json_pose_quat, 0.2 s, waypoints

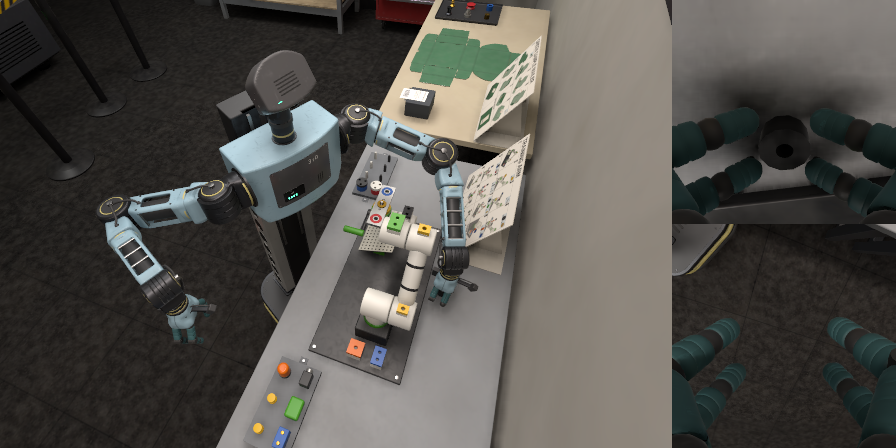R 219 -460 936, 0 0 -100, 76 -64 0, 58, tips 18 -37 131, 19 37 131, -19 37 131, -19 -37 131. L 531 212 738, 0 0 -100, 34 -94 0, 28, tips 19 22 109, 19 -22 109, -19 -22 109, -19 22 109. Base. Camera 798 -367 1896, -50 34 -80, 62 78 -6
{"right": {"position": [0.219, -0.460, 0.936], "rotation": [0.001, -0.907, -0.422, -0.003], "gripper": 0.058, "thumb": [0.018, -0.037, 0.131], "index": [0.019, 0.037, 0.131], "middle": [-0.019, 0.037, 0.131], "ring": [-0.019, -0.037, 0.131]}, "left": {"position": [0.531, 0.212, 0.738], "rotation": [0.001, 0.985, 0.171, 0.000], "gripper": 0.028, "thumb": [0.019, 0.022, 0.109], "index": [0.019, -0.022, 0.109], "middle": [-0.019, -0.022, 0.109], "ring": [-0.019, 0.022, 0.109]}, "base": [0.000, 0.000, 0.000]}

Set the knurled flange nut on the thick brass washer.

{"right": {"position": [0.219, -0.460, 0.937], "rotation": [0.001, -0.907, -0.422, -0.002], "thumb": [0.018, -0.038, 0.131], "middle": [-0.019, 0.038, 0.131], "ring": [-0.019, -0.038, 0.131]}, "left": {"gripper": 0.018, "thumb": [0.019, 0.017, 0.109], "index": [0.019, -0.017, 0.109], "middle": [-0.019, -0.017, 0.109], "ring": [-0.019, 0.017, 0.109]}}
